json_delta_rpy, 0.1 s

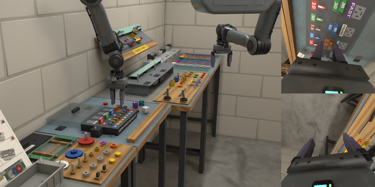R 504 -218 175, 0 0 -100, 0 100 0, 94. L 190 461 85, -1 0 -100, 47 88 -1, 34. Base. Camera -1393 677 610, 94 -20 -29, -21 -98 0

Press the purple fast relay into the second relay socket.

{"left": {"position": {"x": 20.7, "y": -18.1, "z": 1.1}, "rotation": {"roll": -0.3, "pitch": 0.1, "yaw": 1.6}, "grip": 0.44}}
